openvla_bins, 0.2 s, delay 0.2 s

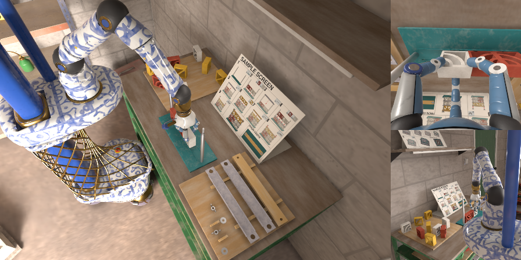R -35 12 1103, 7 56 82, 1 -82 57, 45, tips 0 -32 147, 27 17 146, -24 13 149. Base. Camera 992, 0 -58 -81

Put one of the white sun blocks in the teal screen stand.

128 129 130 128 128 128 54 128 123 129 135 125 130 116 135 133 128 128 128
